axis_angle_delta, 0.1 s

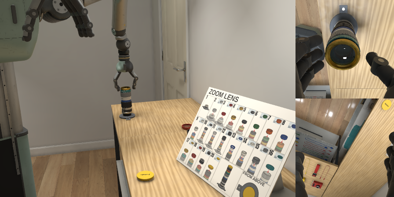R 515 45 1348, 0 0 -100, 0 100 0, 126, tips 0 -75 145, 23 74 147, 0 74 147, -23 74 147. L -127 683 1021, 0 0 -100, 57 82 0, 68, tips 0 43 145, 23 -42 146, 0 -43 147, -23 -41 147. Base. Camera 1231 -270 1363, -75 61 -24, 64 77 -5

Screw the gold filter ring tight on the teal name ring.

right position: 0.0 0.0 0.0
left position: -0.1 0.1 0.0; rotation: 0.00 0.00 1.00 27.0; thumb: 0.0 0.0 0.0; middle: 0.0 0.0 0.0; ring: 0.0 0.0 0.0
base: 0.0 0.0 0.0
